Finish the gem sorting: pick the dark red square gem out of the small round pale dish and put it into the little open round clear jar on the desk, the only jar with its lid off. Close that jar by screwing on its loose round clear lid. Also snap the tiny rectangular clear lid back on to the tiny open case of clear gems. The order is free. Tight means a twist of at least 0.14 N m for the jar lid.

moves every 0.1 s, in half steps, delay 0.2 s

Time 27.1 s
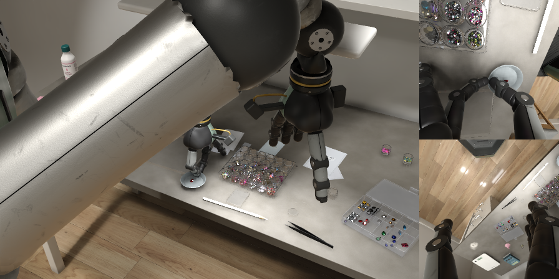C537 R536629405500600500476500597126t500425645i523574647m500574647r477574647e505539338 L487710494496600491452490413000t500509645i523406637m500493647r477406637e422664441

L507482512510500495500
L516482525512500495500
L528482539512500493500
L535486552515500492500
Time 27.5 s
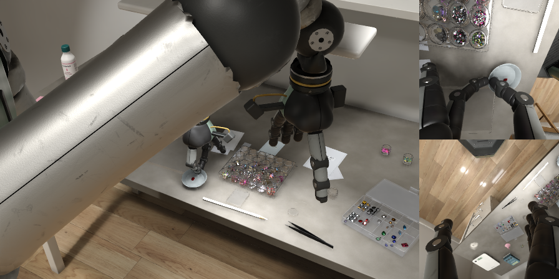C537 R536629405500600500476500597126t500425645i523574647m500574647r477574647e505539338 L489707497499600498452498413000t500509645i523409639m500493647r477409639e421664442

L535488558515500492500
L535488558517500490500
L525490543515500492500
L510494517
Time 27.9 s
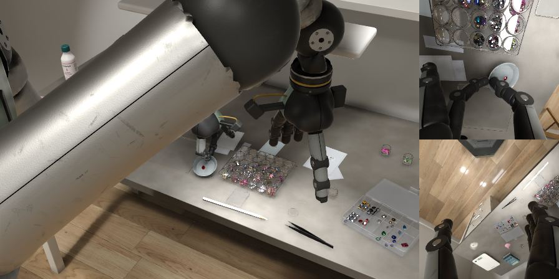C537 R536629405500600500476500597126t500425645i523574647m500574647r477574647e505539338 L498705510505599509452510413000t500509645i523409639m500493647r477409639e426661448

hold
L499496498
hold
L502494501506500495500
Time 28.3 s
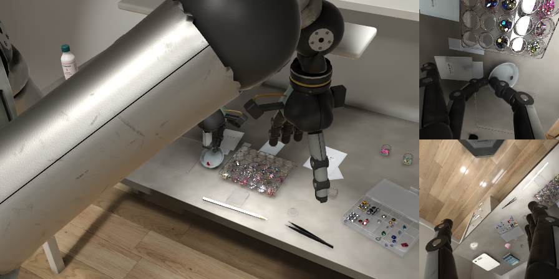C537 R536629405500600500476500597126t500425645i523574647m500574647r477574647e505539338 L499704512507599512452514413000t500509645i523409639m500493647r477409639e426661449

L505490506515500492500
L504486507522500488500
L504484507527500485500
L503486505530500484500
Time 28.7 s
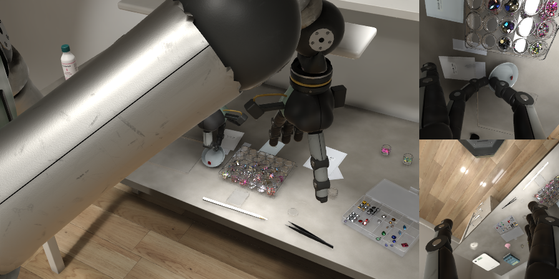C537 R536629405500600500476500597126t500425645i523574647m500574647r477574647e505539338 L500703513511598519453522415000t500509645i523409639m500493647r477409639e422662448

L501488502530500484500
L499490498530500484500
L494490492530500484500
L492492485529502486500
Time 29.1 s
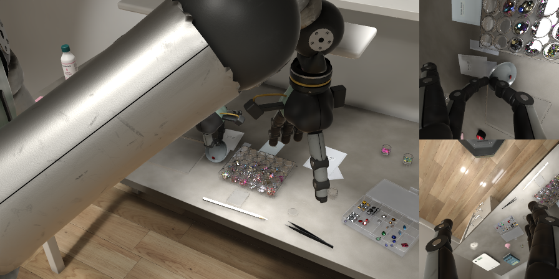C537 R536629405500600500476500597126t500425645i523574647m500574647r477574647e505539338 L501700515523588542458548423000t500509645i523409639m500493647r477409639e409663449

L491492481530502484500
L491492481527500485500
L491494481525500484500
L490496483523500486500
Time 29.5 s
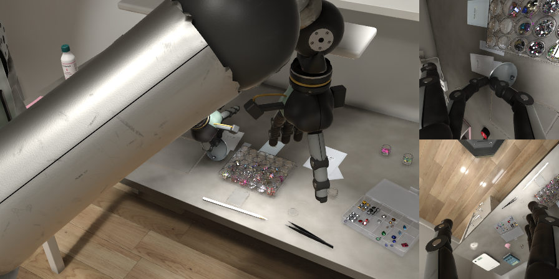C537 R536629405500600500476500597126t500425645i523574647m500574647r477574647e505539338 L500699512533574559464567435000t500509645i523409639m500493647r477409639e395659459

L490498483522500488500
L492496485522500490500
L493496488519500491500e505496510
L494496492514500494500e505498506
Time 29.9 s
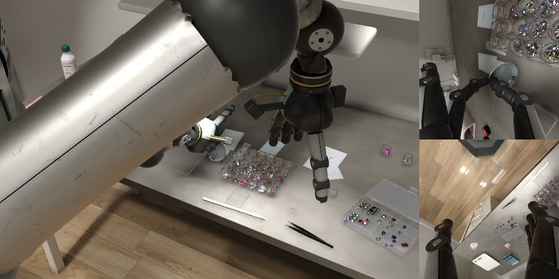C537 R536629405500600500476500597126t500425645i523574647m500574647r477574647e505539338 L498699509539561569471579446000t500509645i523409639m500493647r477409639e391656465

L497498495
hold
hold
hold
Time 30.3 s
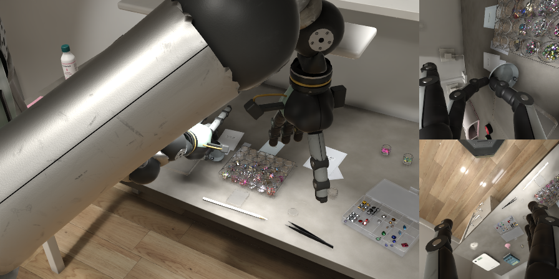C537 R536629405500600500476500597126t500425645i523574647m500574647r477574647e505539338 L497698508541554573474584453000t500509645i523409639m500493647r477409639e391655466

L495498494507500496500
L493500490517500490500
L491500487522500490500
L493498488520500489500
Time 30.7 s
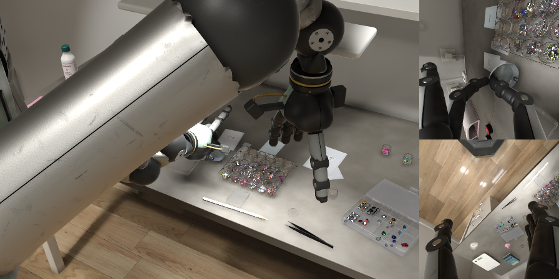C537 R536629405500600500476500597126t500425645i523574647m500574647r477574647e505539338 L497698508542551575475586456000t500509645i523409639m500493647r477409639e391656465

L495500488520500489500
L495500490517500490500
L496498493510500495500
hold
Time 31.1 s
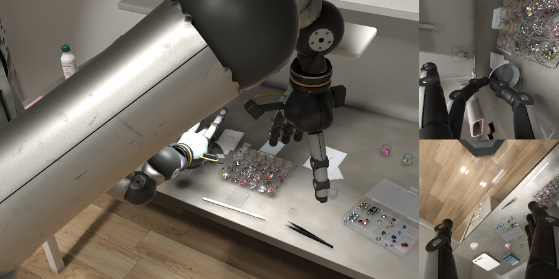C537 R536629405500600500476500597126t500425645i523574647m500574647r477574647e505539338 L496699506546534582483594470000t500509645i523409639m500493647r477409639e392658461

hold
hold
L505490510498500501500
L511482520493500504500
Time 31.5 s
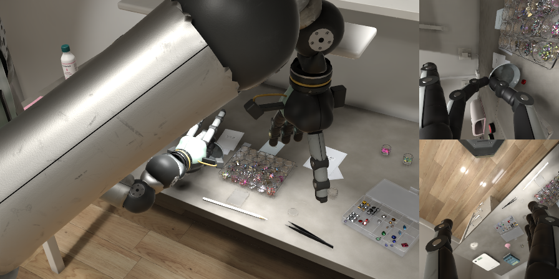C537 R536629405500600500476500597126t500425645i523574647m500574647r477574647e505539338 L496699505546533583484595471000t500509645i523409639m500493647r477409639e392658460

L508480515483500508500
L499482502475500514500
L491486487470500516500
L488492478468500518500
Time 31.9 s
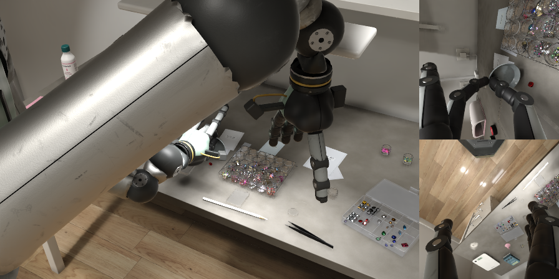C537 R536629405500600500476500597126t500425645i523574647m500574647r477574647e505539338 L497696508544545578478589461000t500509645i523409639m500493647r477409639e392656464

L486498471468500518500e497494510
L483502466468500518500
L479506465468500518500
L475510464468500518500
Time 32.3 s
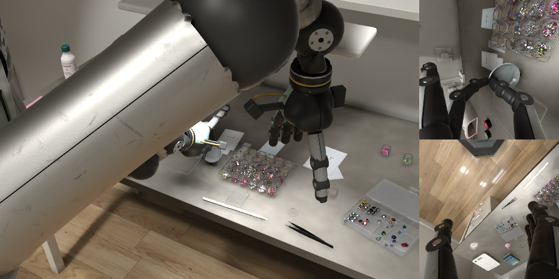C537 R536629405500600500476500597126t500425645i523574647m500574647r477574647e505539338 L494696502536567565467574441000t500509645i523409639m500493647r477409639e390655466

L475512464468500518500
L477512464467498520500
L480512469465498519500
L484512477468500518500
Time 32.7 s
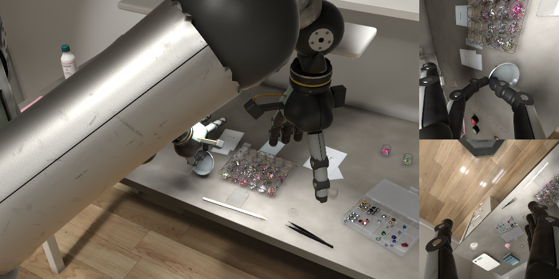C537 R536629405500600500476500597126t500425645i523574647m500574647r477574647e505539338 L489699495525585546459552426000t500509645i523409639m500493647r477409639e390660457

L489516480468500518500
L493514488468500518500
L497516495468500518500
L500518500470500516500
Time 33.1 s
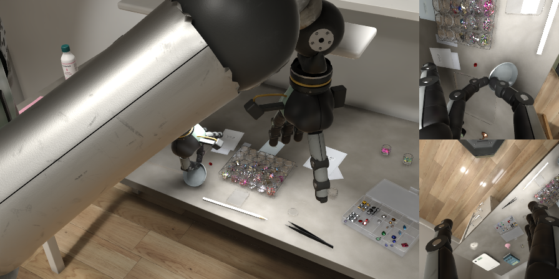C537 R536629405500600500476500597126t500425645i523574647m500574647r477574647e505539338 L486703491513596524453527416000t500509645i523409639m500493647r477409639e399664446

L502518501475498514500
L501516502480498511500
L501514502483500510500
L501512502485500510500
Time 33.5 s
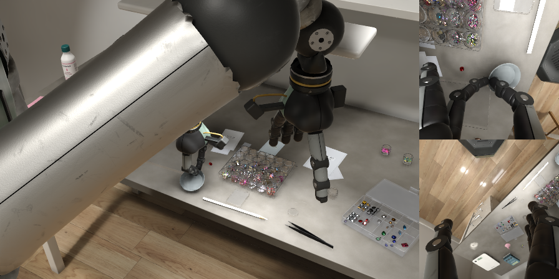C537 R536629405500600500476500597126t500425645i523574647m500574647r477574647e505539338 L487707490503600506452507413000t500509645i523409639m500493647r477409639e411665444

L502510501488500507500
L500508500491500504500
hold
hold
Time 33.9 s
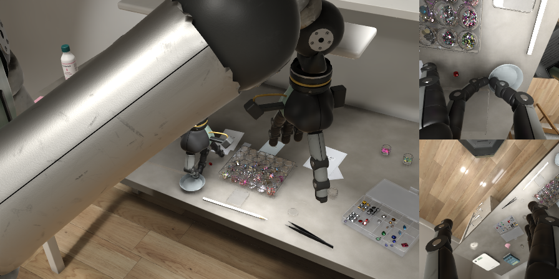C537 R536629405500600500476500597126t500425645i523574647m500574647r477574647e505539338 L487710491497600495451495413000t500509645i523409639m500493647r477409639e417664445

hold
L499498498500500500500t500497499m500504498
Lt500501500m500501500
Lm500499500
Lt500501500
Lt500501500m500499500
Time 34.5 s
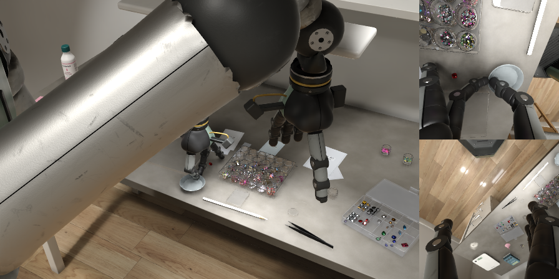C537 R536629405500600500476500597126t500425645i523574647m500574647r477574647e505539338 L487710491497600494452493413002t500511645i523409639m500491647r477409639e417664445

Lt500502500m500499500
Lt500506500i500499499m500495500r500499499
Lt500508499i500494495m500494499r500494495
Li500491493r500491493
Lt500503500i500491493
Li500493494r500493495
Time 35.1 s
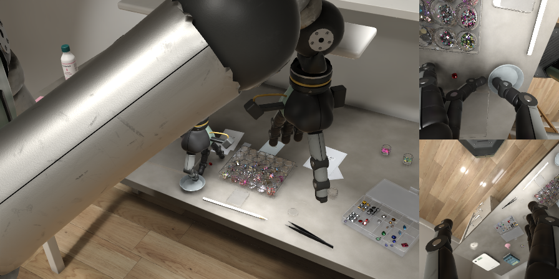C537 R536629405500600500476500597126t500425645i523574647m500574647r477574647e505539338 L487710491497600494452493413013t500517645i523405635m500486647r477408638e417664445

Lt500499500r500496496
L498496499t500499500r500496496
L498494499i500496497
L498490499
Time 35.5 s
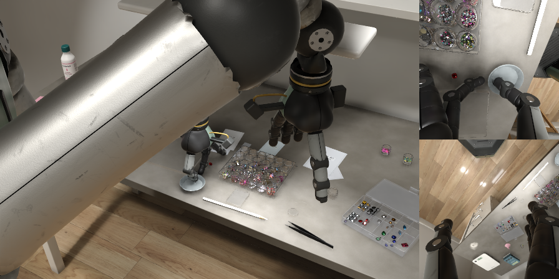C537 R536629405500600500476500597126t500425645i523574647m500574647r477574647e505539338 L487710491497600494452493413015t500517645i523401632m500485647r477401632e417664445

L499484498502500499500i500497497
L501478502505500497500
L507478512507500496500
L517482528507500496500
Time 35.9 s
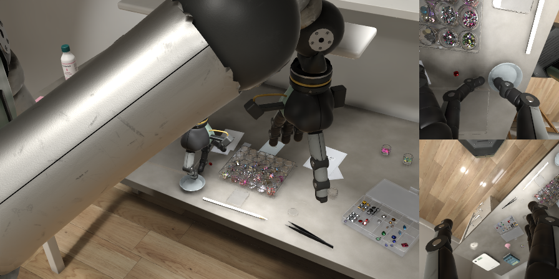C537 R536629405500600500476500597126t500425645i523574647m500574647r477574647e505539338 L487707492498600496451496413014t500517645i523397629m500485647r477398629e416664446

L531490542505500497500
L535496550504500499500
L529498544502500499500
L517498528
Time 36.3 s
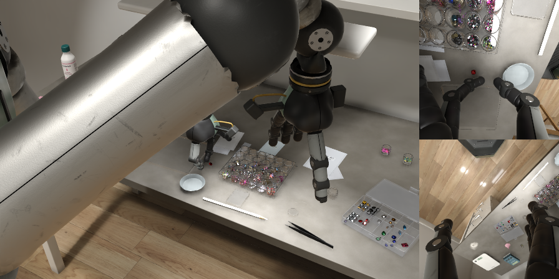C537 R536629405500600500476500597126t500425645i523574647m500574647r477574647e505539338 L494705501500600500451500413014t500517645i523397629m500485647r477398629e423661450

L505496510
hold
hold
hold
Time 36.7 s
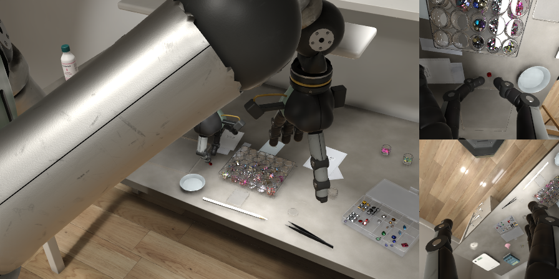C537 R536629405500600500476500597126t500425645i523574647m500574647r477574647e505539338 L495705504500600500451500413014t500517645i523397629m500485647r477398629e426660451

Lt500503501m500497501
Lt500516505m500483504
Lt500535506m500463505
Lt500551501m500454501
Lt500547496m500456496
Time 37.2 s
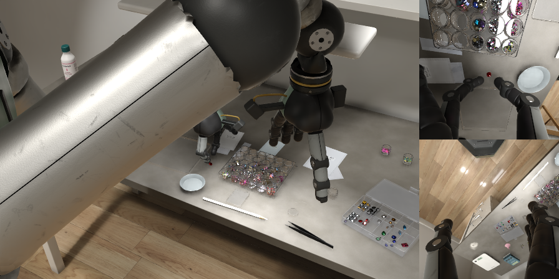C537 R536629405500600500476500597126t500425645i523574647m500574647r477574647e505539338 L495705504500600500451500413030t500524647i523397629m500476649r477398629e426660451

Lt500531494
Lt500516495
Lt500507497
hold
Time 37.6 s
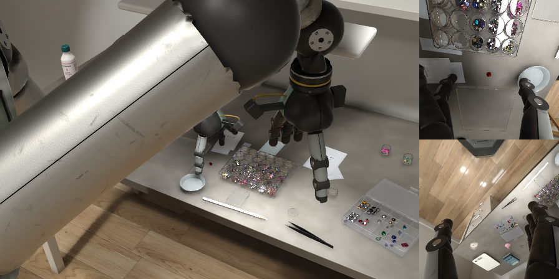C537 R536629405500600500476500597126t500425645i523574647m500574647r477574647e505539338 L495705504500600500451500413126t500572646i523397629m500427647r477398629e426660451

Lt500499499m500503500
Lt500495500m500507500
Lt500491500m500510500
Lt500490499m500510499
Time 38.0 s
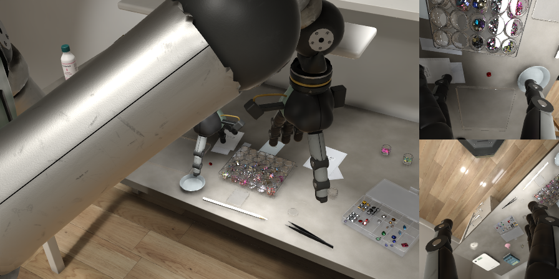C537 R536629405500600500476500597126t500425645i523574647m500574647r477574647e505539338 L495705504500600500451500413125t500572645i523397629m500430647r477398629e426660451

Lt500490499m500510499
Lt500492499m500510499
Lt500494500m500511500
Lt500494500m500511500
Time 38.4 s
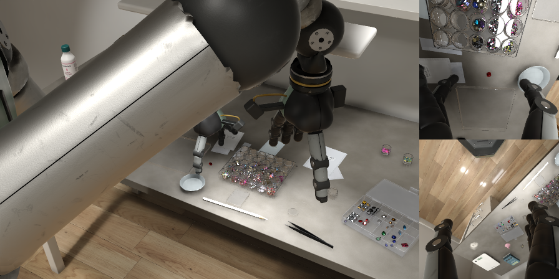C537 R536629405500600500476500597126t500425645i523574647m500574647r477574647e505539338 L495705504500600500451500413103t500562645i523397629m500441647r477398629e426660451

Lt500493500m500512498
Lt500492500m500512494
Lt500492500m500512489
Lt500491500m500511487
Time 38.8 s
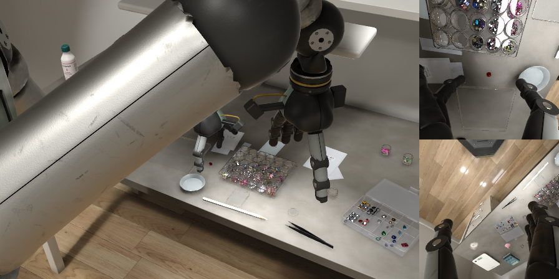C537 R536629405500600500476500597126t500425645i523574647m500574647r477574647e505539338 L495705504500600500451500413082t500555645i523397629m500455645r477398629e426660451

Lt500491497m500510490
Lt500491493m500510494
Lt500491490m500510498
Lt500491487m500510499
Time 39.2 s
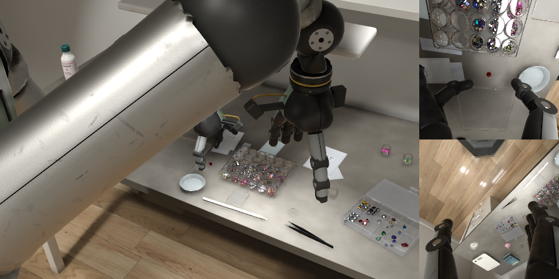C537 R536629405500600500476500597126t500425645i523574647m500574647r477574647e505539338 L495705504500600500451500413055t500544643i523397629m500471631r477398629e426660451

Lt500490489m500505500
Lt500490493m500505500
Lt500492497m500504500
Lt500493500
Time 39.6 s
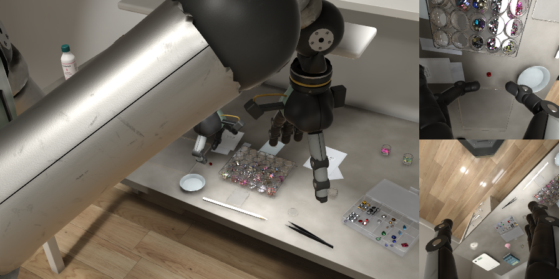C537 R536629405500600500476500597126t500425645i523574647m500574647r477574647e505539338 L495705504500600500451500413036t500533630i523397629m500479631r477398629e426660451

Lt500494501
Lt500494500
Lt500495500
Lt500495500
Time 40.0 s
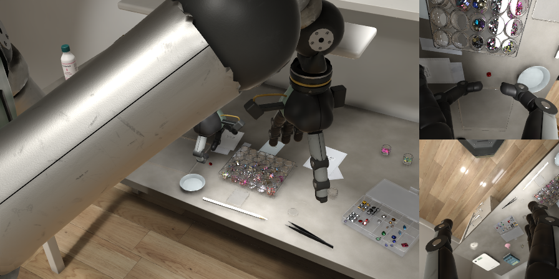C537 R536629405500600500476500597126t500425645i523574647m500574647r477574647e505539338 L495705504500600500451500413024t500525629i523397629m500483631r477398629e426660451

Lt500496500
Lt500499499i500501501m500503499r500500501
Lt500499499i500500501m500501500r500499500
hold
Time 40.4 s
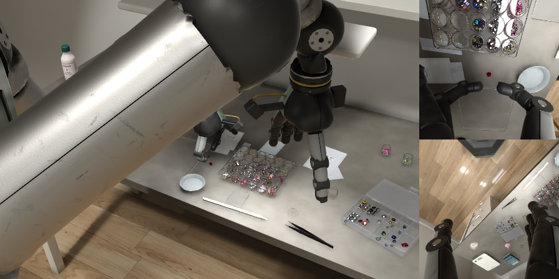C537 R536629405500600500476500597126t500425645i523574647m500574647r477574647e505539338 L495705504500600500451500413020t500520629i523397629m500483630r477398629e426660451

Lt500498500m500499500
hold
Li500499499m500499500
hold
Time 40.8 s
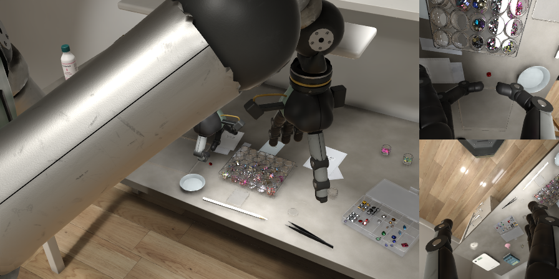C537 R536629405500600500476500597126t500425645i523574647m500574647r477574647e505539338 L495705504500600500451500413018t500519629i523399630m500483630r477399630e426660451

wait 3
L498500499
L498504499
L499504498
L499502498
L499502498
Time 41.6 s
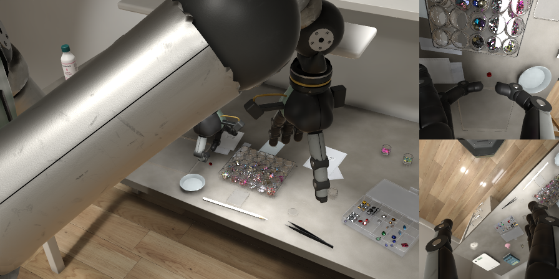C537 R536629405500600500476500597126t500425645i523574647m500574647r477574647e505539338 L495706504500600500451500413018t500519629i523399630m500483630r477399630e426660451

L499504498
L499504498
L499502498
L499502498
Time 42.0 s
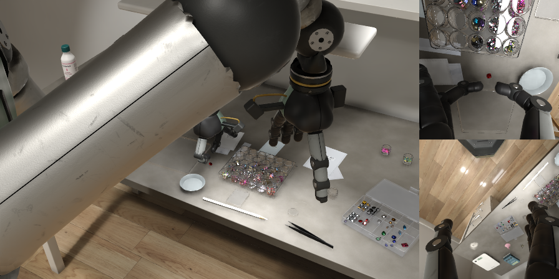C537 R536629405500600500476500597126t500425645i523574647m500574647r477574647e505539338 L495708504500600500451500413018t500519629i523399630m500483630r477399630e426660450

L499502498
L499502498
L498504499
L498508499
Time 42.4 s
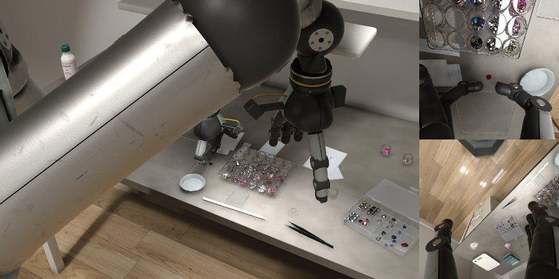C537 R536629405500600500476500597126t500425645i523574647m500574647r477574647e505539338 L495709504500600500451500413018t500519629i523399630m500483630r477399630e427661450

L499508498
hold
hold
hold
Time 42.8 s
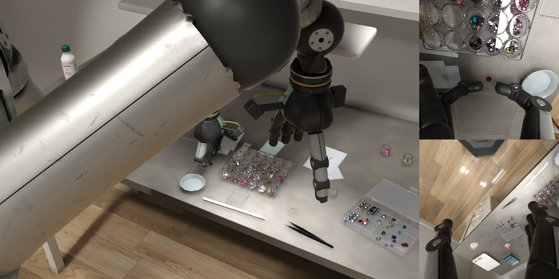C537 R536629405500600500476500597126t500425645i523574647m500574647r477574647e505539338 L495710504500600500451500413018t500519629i523399630m500483630r477399630e427661449

L498508499502500501500
L498518501502500499500
L498518499502500499500
L499512498505500497500
L499508498
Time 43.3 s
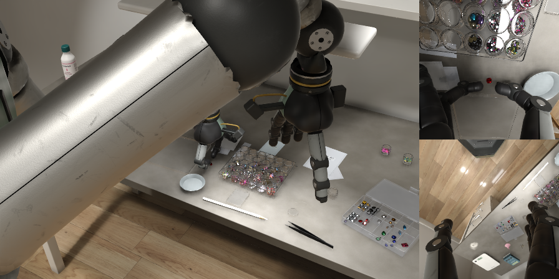C537 R536629405500600500476500597126t500425645i523574647m500574647r477574647e505539338 L495714504501600501451501413018t500519629i523399630m500483630r477399630e427661448

L499506498
L499502498500500500500
hold
hold
